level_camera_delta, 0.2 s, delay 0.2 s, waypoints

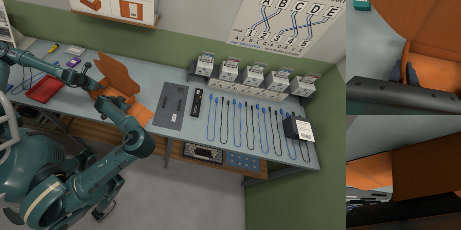R -191 758 503, 33 80 51, -84 -1 54, 3. L -361 743 621, 31 83 47, 84 0 -55, 15. Base. Camera 779, 7 86 51, 100 -8 0

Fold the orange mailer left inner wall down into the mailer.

R501507502501501500497 L500504501498502501494 B500500500
